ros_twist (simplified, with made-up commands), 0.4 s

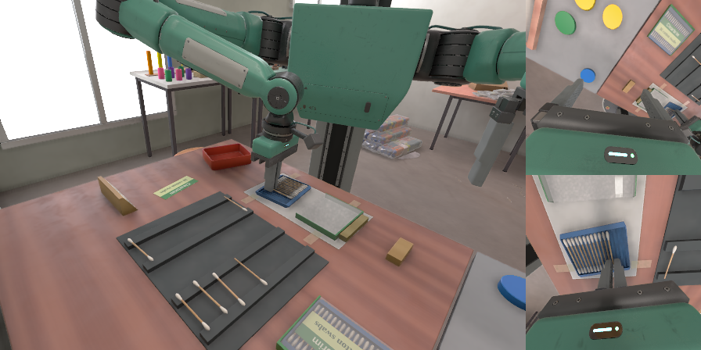R 418 -99 21, -1 -5 -100, 96 -28 0, 4. L 598 258 212, 0 0 -100, 0 -100 0, 110. Camera 946 56 351, -83 -28 -49, -35 94 6

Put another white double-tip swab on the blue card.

right_twist: {linear: {x: -0.002, y: 0.001, z: 0.000}, angular: {x: 0.00, y: 0.00, z: 0.00}}
right_gripper: {position: 0.010}
left_twist: {linear: {x: 0.000, y: 0.000, z: 0.000}, angular: {x: 0.00, y: 0.00, z: 0.00}}
left_gripper: {position: 0.110}
